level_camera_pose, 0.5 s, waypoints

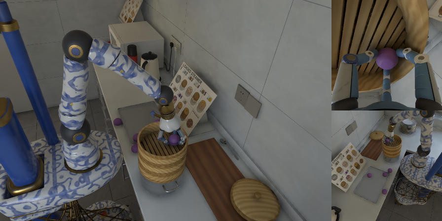R 56 730 725, 20 98 8, 90 -22 37, 48, tips 0 -31 146, 28 16 146, -28 16 146. Base. Camera 968, 2 62 79, 100 -3 0
R514682431520598508590478537048t500500500i500500500m500500500 B500500500

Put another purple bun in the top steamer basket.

R514682431520598508590478537053t500497500i502501500m498501500
